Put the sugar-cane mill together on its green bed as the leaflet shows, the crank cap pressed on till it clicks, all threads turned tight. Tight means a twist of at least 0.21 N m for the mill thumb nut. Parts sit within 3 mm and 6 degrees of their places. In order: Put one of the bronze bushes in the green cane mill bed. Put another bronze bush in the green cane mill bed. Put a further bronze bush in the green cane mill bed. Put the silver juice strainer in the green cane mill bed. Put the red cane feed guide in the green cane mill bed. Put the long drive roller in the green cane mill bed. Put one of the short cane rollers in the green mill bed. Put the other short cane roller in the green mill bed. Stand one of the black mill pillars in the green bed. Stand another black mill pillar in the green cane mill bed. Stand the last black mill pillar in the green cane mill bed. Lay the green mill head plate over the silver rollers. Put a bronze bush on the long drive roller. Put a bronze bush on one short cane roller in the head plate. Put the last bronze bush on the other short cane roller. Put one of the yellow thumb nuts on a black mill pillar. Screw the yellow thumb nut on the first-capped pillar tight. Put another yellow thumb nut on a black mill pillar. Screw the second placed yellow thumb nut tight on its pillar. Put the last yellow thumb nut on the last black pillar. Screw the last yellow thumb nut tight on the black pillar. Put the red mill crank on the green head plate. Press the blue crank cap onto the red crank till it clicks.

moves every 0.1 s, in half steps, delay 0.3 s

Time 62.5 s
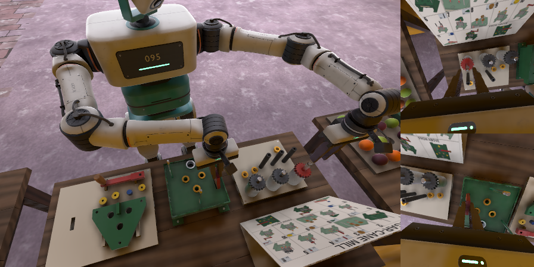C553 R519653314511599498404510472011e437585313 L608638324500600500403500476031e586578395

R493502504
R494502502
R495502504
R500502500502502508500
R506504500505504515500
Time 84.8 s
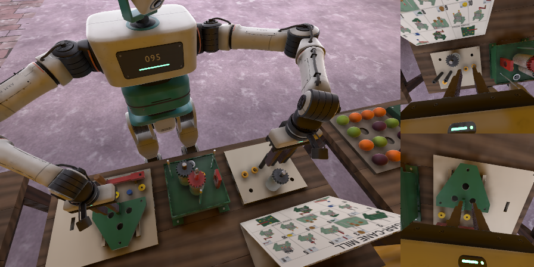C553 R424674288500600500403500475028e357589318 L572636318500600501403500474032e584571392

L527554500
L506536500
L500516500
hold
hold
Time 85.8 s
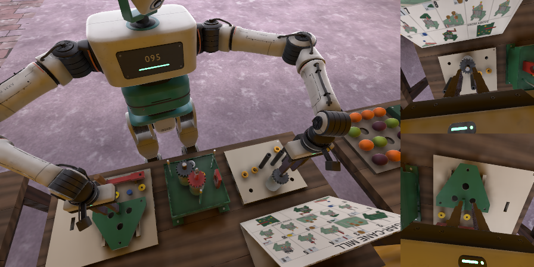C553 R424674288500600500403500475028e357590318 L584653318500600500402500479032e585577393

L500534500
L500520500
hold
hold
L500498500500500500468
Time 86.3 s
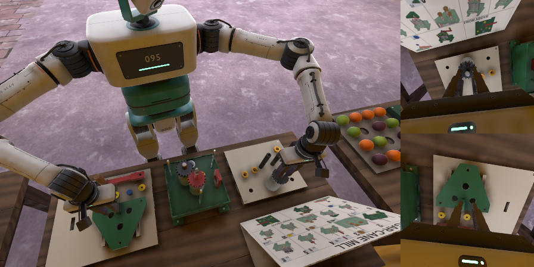C553 R424674288500600500403500475028e357590318 L584661318500600500401500483032e585581392

hold
L500500500
hold
hold
hold
hold
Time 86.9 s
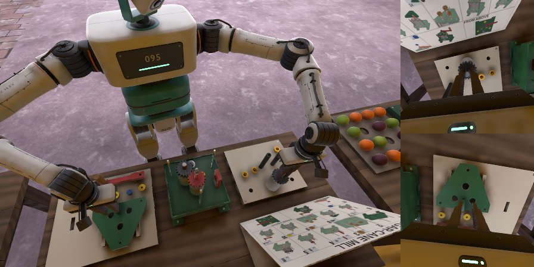C553 R424674288500600500403500475028e357590318 L584661318500600500401500483015e585581392

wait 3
L502502499
hold
hold
L500482500e500488500
L498458501e501478502
L487420498498498501500e501462508
L470396499
L448388500499498498500
L432402503500498500500
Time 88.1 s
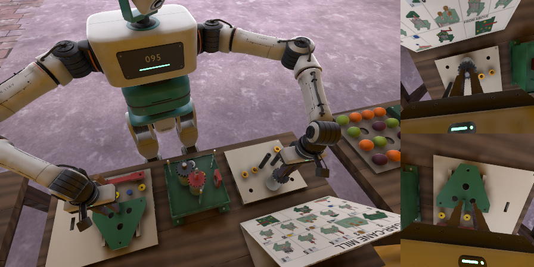C553 R425674288500600500403500475028e357590318 L584657318500600501402500482015e585577393

L419418503498498501500
L411430506
L406432503
L407434505500498500500e481462479
L407434505e477462476
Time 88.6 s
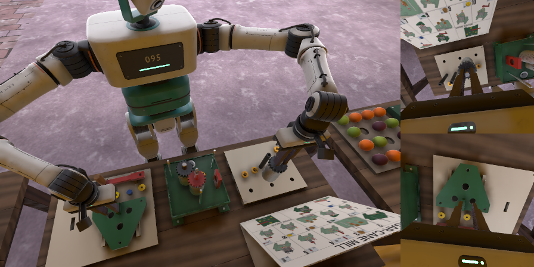C553 R424674288500600500403500475028e357590318 L568633319501600500402501480015e583568392

L407434505500498500500e474464473
L407434505499498503500e470462472
L409434504e465460471
L409434504498498501500e460460469
L407436505e456460468
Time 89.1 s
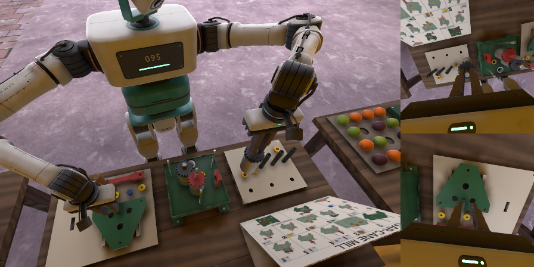C553 R424674288500600500403500475028e357590318 L542617320501600500402501479015e577559385

L405442505500498500500e452462467
L407456505500498500500e452466467
L422502504500498500500e465488471
L442548504498496501500e482510476
L472558503e494520483
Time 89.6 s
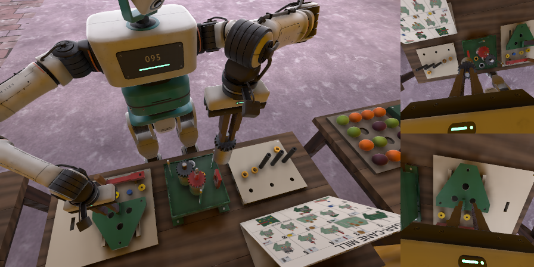C553 R424674288500600500403500475028e357589318 L517602321501600500403501477015e564549375

L492540501e501516491
L500518500e503508497
L501506502e502502499
L501498502e501498502
Le498498501
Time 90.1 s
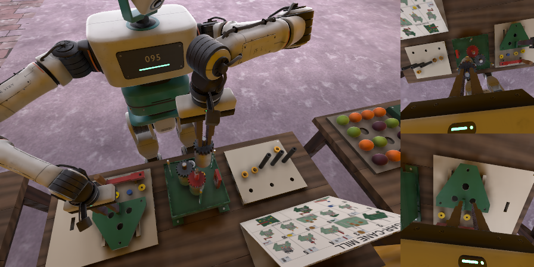C553 R424674288500600500403500475028e357589318 L506613322500600499403500475015e563553371

hold
L500490500500500500500
hold
L498496501
L497510499502500499500
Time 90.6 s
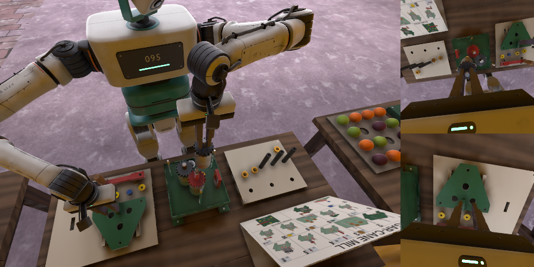C553 R424674288500600500403500475028e357590318 L507614322500600500403500475015e563553371

L499526498
L499546498503500501500
L501560502e509526495
L501566502e506526494
L501564502e504526492
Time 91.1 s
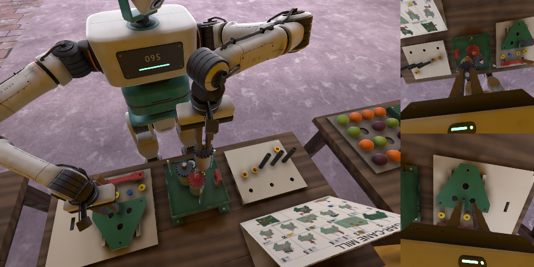C553 R424674288500600500403500475028e357590318 L506619321500600501403501475015e563556370

L499554503e501524491
L498538501e502522493
L498522501e501510497
L499514503e499506498
L501514502e499506498
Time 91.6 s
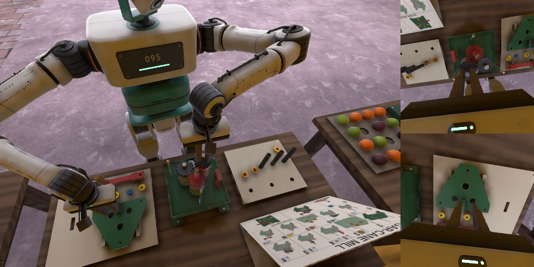C553 R424674288500600500403500475028e357589318 L507637321500600501403500475015e564564368

L500516500e499508496
L500508500e499504498
hold
hold
L499500503500500500514
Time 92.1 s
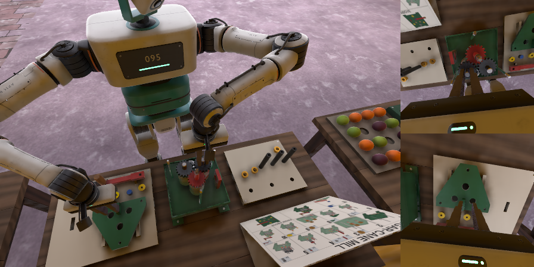C553 R424674288500600500403500475028e357589318 L507644321500600501403500475015e565566367

hold
hold
L500500500500500500500
hold
hold
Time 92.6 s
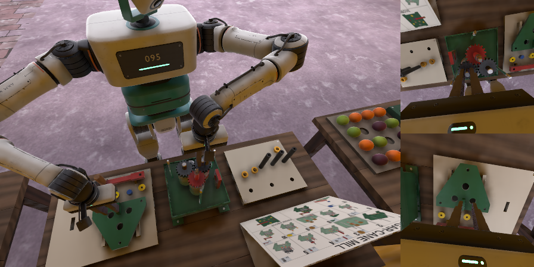C553 R424674288500600500403500475028e357590318 L506644321500600501403500475029e565566367

L501492502
L501472502
L509448503
L525428507
L552436512e527472539
L580470520e545488555
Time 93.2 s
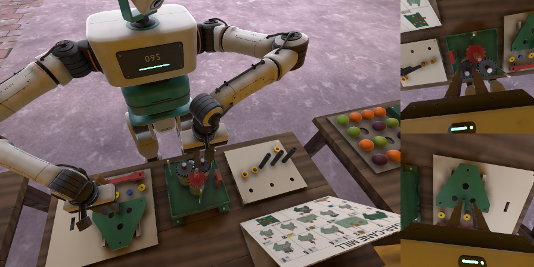C553 R424674288500600500403500475028e357590318 L507638322500600501403500475029e565564369

L594504524500500500505
L598526525
L597536526
L596538524
L596538524e534522560
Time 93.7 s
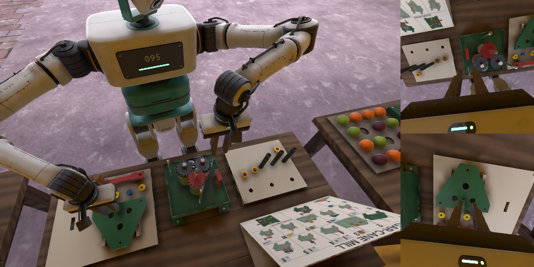C553 R424674288500600500403500475028e357590318 L528632327500600500403500475029e577563384

L596538524
L596536524
L597538526
L594538524
L593536522
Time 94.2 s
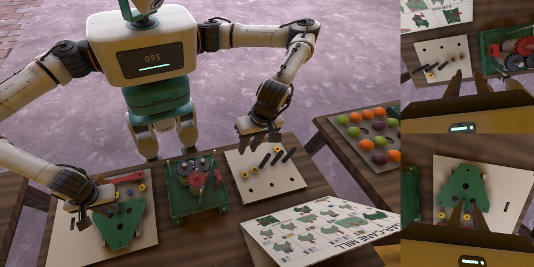C553 R424674288500600500403500475028e357590318 L552641333499600500403500475034e587571401

L576536520e509510539
L544538513
L518528505
L506514500
hold
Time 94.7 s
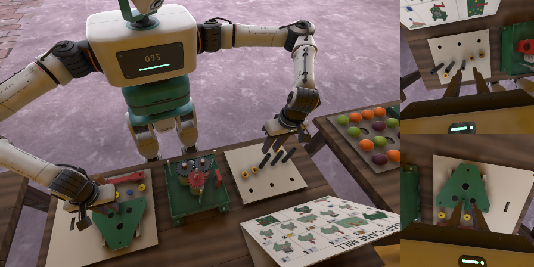C553 R424674288500600500403500475028e357590318 L575652339499600501403499475034e590576412

hold
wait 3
L497498499
hold
hold
hold
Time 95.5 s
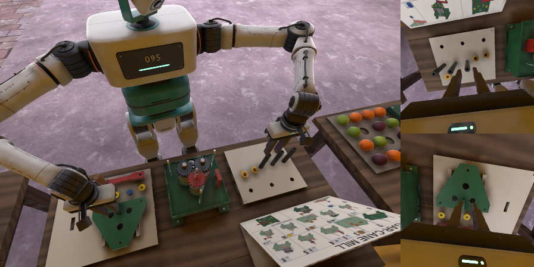C553 R424674288500600500403500475028e357590318 L576655339500600501403500475034e590576412

L500516500
L500532500497498499500
L500542500
L500544500
L499542498
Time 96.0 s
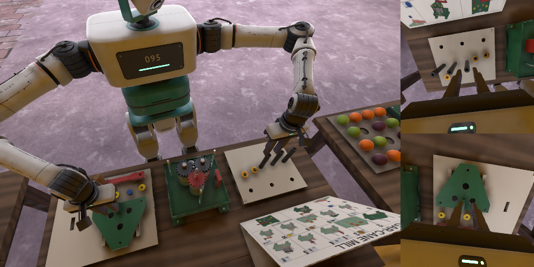C553 R424674288500600500403500475028e357590318 L576658339500600500403500475034e590578412

L500534500
L500520500
hold
hold
L500498500500500500466
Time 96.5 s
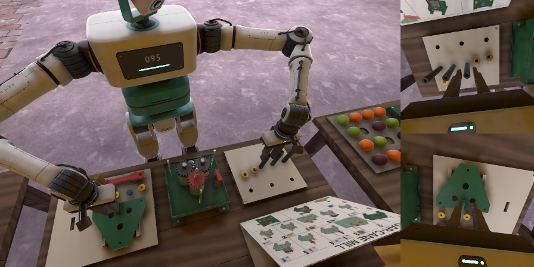C553 R424674288500600500403500475028e357590318 L576668339501600500403500474034e590581410

hold
hold
hold
hold
hold
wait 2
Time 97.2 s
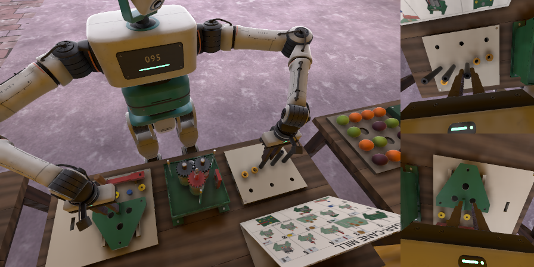C553 R424674288500600500403500475028e357590318 L576667339501600500403500474019e590581410

L500480500
L497458499
L490432495
L481414487e496466493
L465410476e492460475
L449418466e488470456
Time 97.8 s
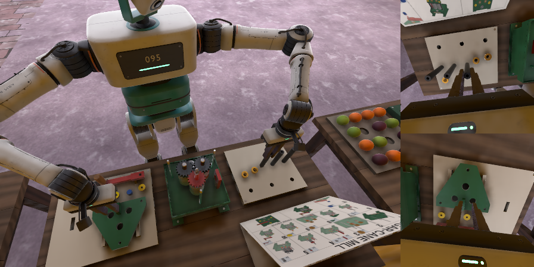C553 R424674288500600500403500475028e357590318 L575659339501600499403501474018e590578411

L434432458e482470445
L428444452
L422450447
L420454448
L422454447
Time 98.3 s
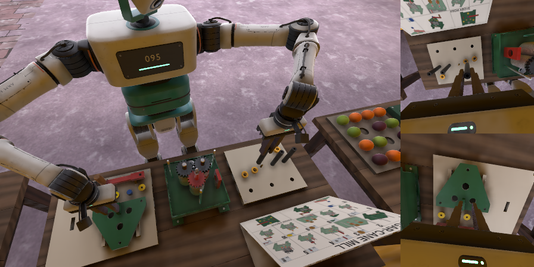C553 R424674288500600500403500475028e357590318 L560638329501600500403501474018e586569399

L422454447e456470434
L420454448e449470434
L420454446e444472438
L421454446e436470439
L422454447
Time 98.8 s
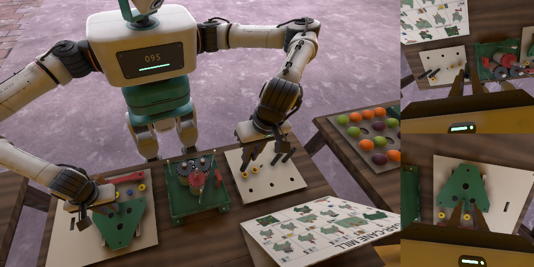C553 R424674288500600500403500475028e357589318 L539625315501600500403501474018e575562380

L422454447
L422454447
L422456447
L426462453
L449488466
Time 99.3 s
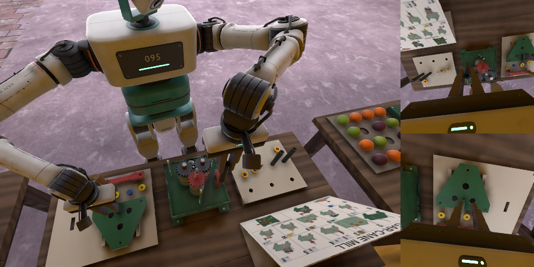C553 R424674288500600500403500475028e357590318 L517613300501600500403501474018e555555364

L475514483
L494518494e497502499
L497510497
L497502499
hold
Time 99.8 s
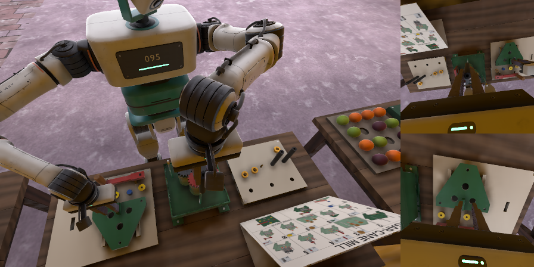C553 R424674288500600500403500475028e357590318 L506611292501600500403501474018e542555357

hold
hold
hold
L498508507
L498516513501502502500
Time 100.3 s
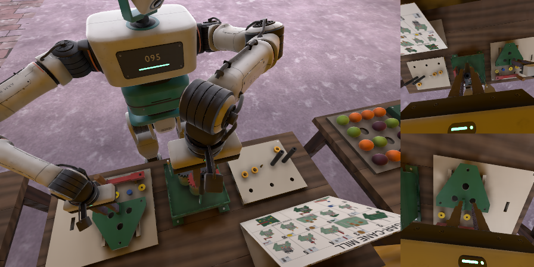C553 R424674288500600500403500475028e357590318 L505611292501600500403500474018e542555357

L500518513
L501518508
L499516504
L498514501
L500508500
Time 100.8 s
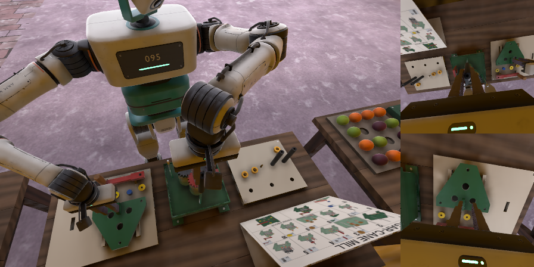C553 R424674288500600500403500475028e357590318 L505615294500600500403500475018e545556358

hold
hold
hold
L500518500
L500540500
L500562500
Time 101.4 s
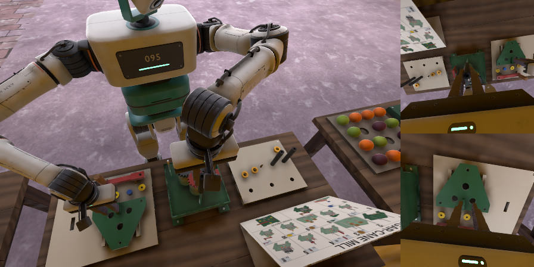C553 R424674288500600500403500475028e357590318 L505616294500600500403500475018e545557358

L500576500e511530496
L500582500e509530495
L500582500
L500582500
L500576500
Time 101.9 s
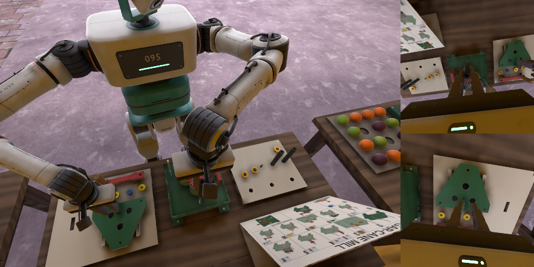C553 R424674288500600500403500475028e357589318 L505633294500600500403500475018e548564356

L500558500
L500538500
L500520500
L500508500500500500513
L500502500
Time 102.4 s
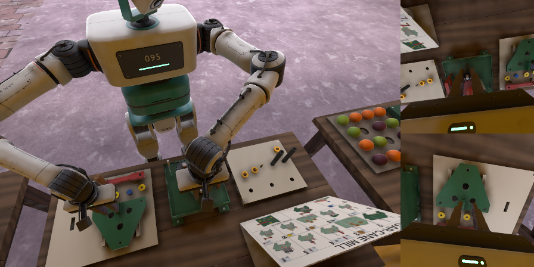C553 R424674288500600500403500475028e357589318 L505651294500600500403500475018e549574355

hold
hold
hold
L500500500
L500498500
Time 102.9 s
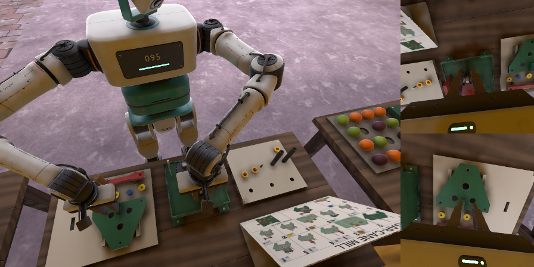C553 R424674288500600500403500475028e357589318 L505652294500600500403500475031e549574355

L500482500
L500460500e499472504
L500432500
L505414503
L528422516
L554448531500500500503
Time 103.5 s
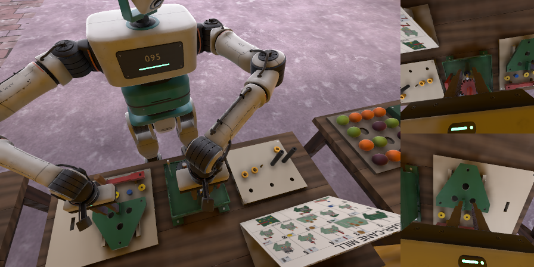C553 R424674288500600500403500475028e357589318 L505644294500600500403500475031e549569356

L574482541e563484545
L584508546
L587522549
L590524551
L589522549e560510563
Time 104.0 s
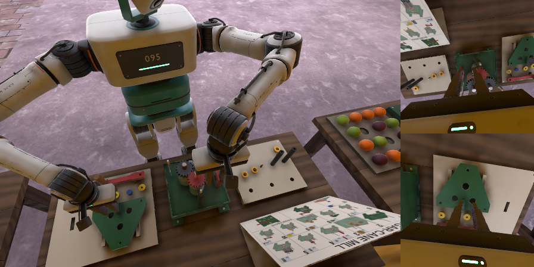C553 R424674288500600500403500475028e357590318 L523634304500600499403499475034e562564366

L587522549e551506561
L587522549
L587522549
L589524549
L589522549
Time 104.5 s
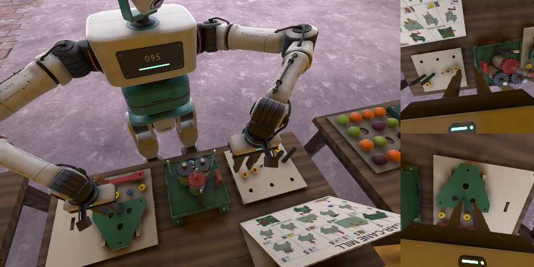C553 R424674288500600500403500475028e357589318 L544639317499600499403499475034e579567384

L587522549
L587522549e523510566
L589522549
L587522549
L587522549
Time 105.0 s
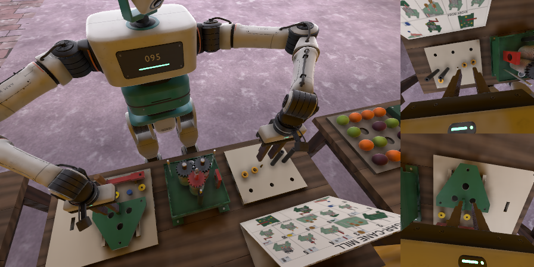C553 R424674288500600500403500475028e357590318 L569646330499600499403499475034e588572403

L582524545
L554528531
L528530514
L510520505501500497500
L503508501
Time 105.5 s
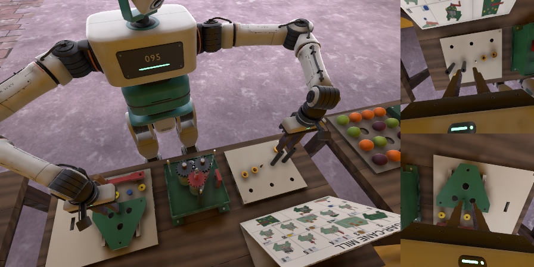C553 R424674288500600500403500475028e357590318 L590652342499600499403499475034e591577417

hold
hold
L498514501
L496530501500498500500
L496540501
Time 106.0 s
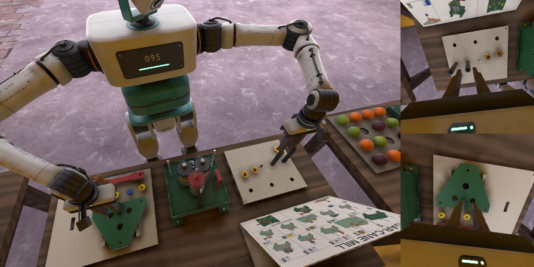C553 R424674288500600500403500475028e357590318 L591655343500600500403500475034e591578417

L498542501500500500500
L500540500e499502490
L500534500
L500518500
hold
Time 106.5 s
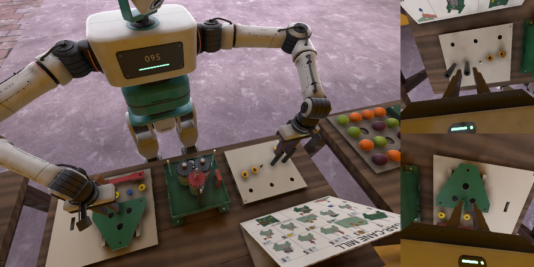C553 R424674288500600500403500475028e357590318 L590666343500600500403500475034e591580416

hold
L500500500500500500465
hold
hold
hold
hold
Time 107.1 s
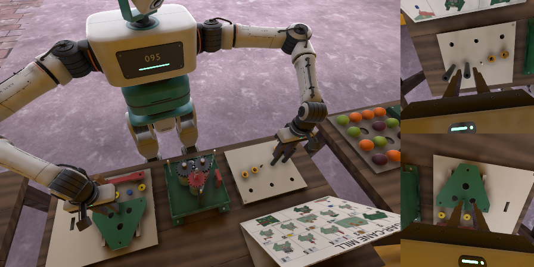C553 R424674288500600500403500475028e357590318 L590667343500600500403500475019e591580416

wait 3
L500480500
L500458500500498500500
L500430500500494500500
L500410500500488500500
L495398497500484500500
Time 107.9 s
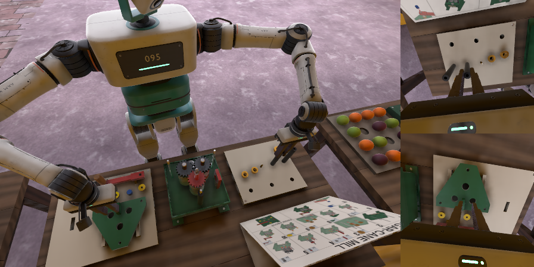C553 R424674288500600500403500475028e357590318 L590663343500600500403500474018e591579416

L486398496503480501500
L464410493502478499500e495468485
L441424487502478499500e493466479
L421442483500478500500e492472469
L409456479501480502500e490474463
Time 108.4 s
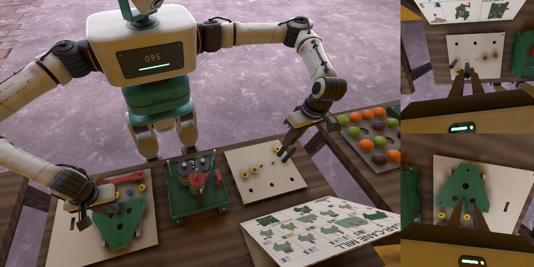C553 R424674288500600500403500475028e357590318 L588640342500600500408500461018e591573417

L405464478501480502500e488476456
L403468479501480502500e485474454
L401468480501480502500e480468452
L403466479500480500500
L403466479498482501500
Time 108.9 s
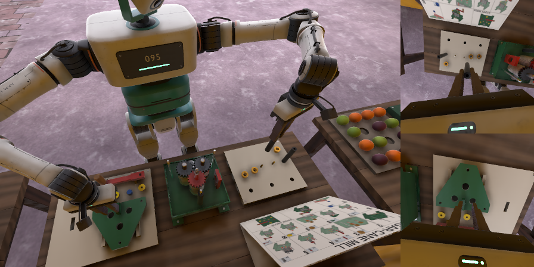C553 R424674288500600500403500475028e357590318 L565626337501600501418501443018e588565407

L403466479499482503500
L403466479501480502500
L405466478501480502500e454460443
L405466478498480501500
L403466479498480501500
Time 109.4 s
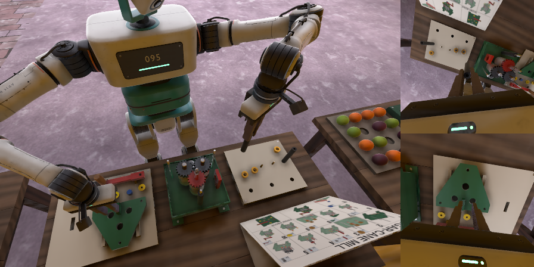C553 R424674288500600500403500475028e357590318 L536616331501600501431501428018e579556391

L403468479500480500500
L403466479501482502500
L403466479499482503500e431464457
L405468480498480501500e427464463
L403470479498480501500e421470463
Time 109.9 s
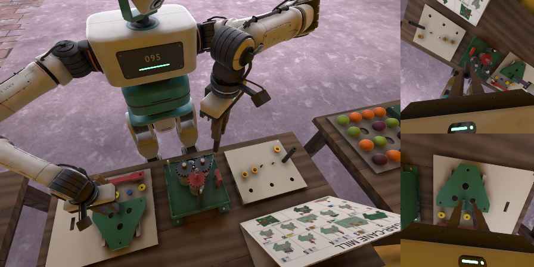C553 R424674288500600500403500475028e357590318 L509606325501600501445501416018e563546376

L405478478498480501500e421480465
L416510481498476501500e435492468
L434544485499474503500e453506473
L464552493501480502500
L489542497501488502500
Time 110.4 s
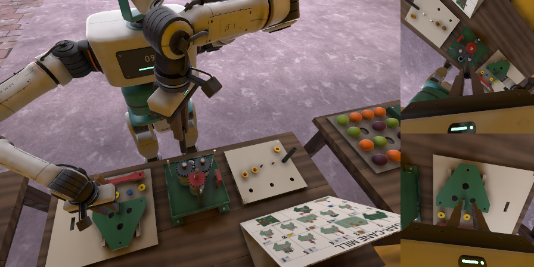C553 R424674288500600500403500475028e357589318 L486600320501600501461501408018e542540366

L498524501
L502512499498498501500
L502504499
hold
hold
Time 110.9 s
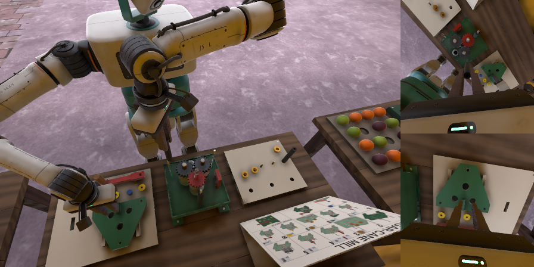C553 R424674288500600500403500475028e357590318 L479611319500600500474500403018e540542363

L493508504
L487514506
L487518506499502498500
L491518505
L497516503
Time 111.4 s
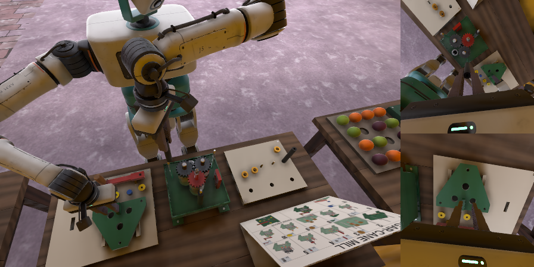C553 R424674288500600500403500475028e357590318 L478612319500600500474500403018e539543363

L500514500
hold
hold
hold
L500518500
